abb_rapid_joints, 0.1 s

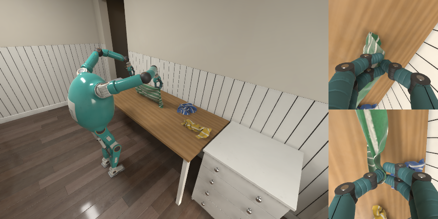R joints 105 66 -89 86 93 -71 50, 595 -257 1077, 37 -1 -93, 92 -12 37, 0, tips 0 -6 144, 12 7 146, -12 7 146. L joints 127 58 -125 83 -65 52 62, 605 239 1080, 38 -1 -92, 85 39 35, 0, tips 0 4 143, 12 -8 146, -12 -3 143. Torso joints 488. Base. Camera -407 -1263 1666, 63 58 -52, 70 -72 5
T_ROB_R: MoveAbsJ [105.0,65.5,-88.8,86.1,93.1,-71.0,50.4], vmax, fine, tool0;
T_ROB_R: g_MoveTo 0.0;
T_ROB_R: Set_thumb [0.0,-6.1,143.5];
T_ROB_R: Set_index [11.5,7.5,145.5];
T_ROB_R: Set_middle [-11.5,7.0,145.9];
T_ROB_L: MoveAbsJ [126.8,57.8,-124.5,83.4,-65.1,51.8,62.0], vmax, fine, tool0;
T_ROB_L: g_MoveTo 0.0;
T_ROB_L: Set_thumb [0.0,4.2,143.2];
T_ROB_L: Set_index [11.5,-7.6,145.8];
T_ROB_L: Set_middle [-11.5,-3.1,143.4];
Set_torso [487.7];
Set_base [0.0,0.0,0.0];

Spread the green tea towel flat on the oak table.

T_ROB_R: MoveAbsJ [103.9,67.9,-89.1,91.9,91.5,-70.0,52.9], vmax, fine, tool0;
T_ROB_R: Set_thumb [0.0,2.6,139.5];
T_ROB_R: Set_index [11.5,0.7,143.1];
T_ROB_R: Set_middle [-11.5,-0.7,142.7];
T_ROB_L: MoveAbsJ [127.4,59.8,-125.9,89.0,-67.3,49.8,64.6], vmax, fine, tool0;
T_ROB_L: g_MoveTo 0.2;
T_ROB_L: Set_thumb [0.0,-3.4,139.5];
T_ROB_L: Set_index [11.5,0.3,142.1];
T_ROB_L: Set_middle [-11.5,-0.9,142.4];
Set_base [0.0,-0.1,0.0];
